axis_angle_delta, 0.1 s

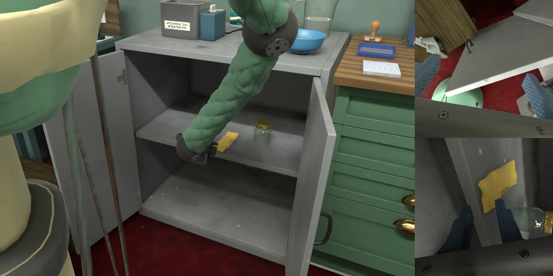R 675 -579 488, 60 -62 -50, 35 -36 86, 31. L 883 -83 938, 0 0 -100, 0 -100 0, 110. Camera -367 -189 1158, 82 -29 -49, -33 -94 0

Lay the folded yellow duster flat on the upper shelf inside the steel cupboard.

right position: -2.7 2.8 1.6; rotation: -0.74 -0.67 -0.01 0.3; gripper: 4.0
left position: 0.0 0.0 0.0; rotation: 0.43 0.88 -0.20 0.1
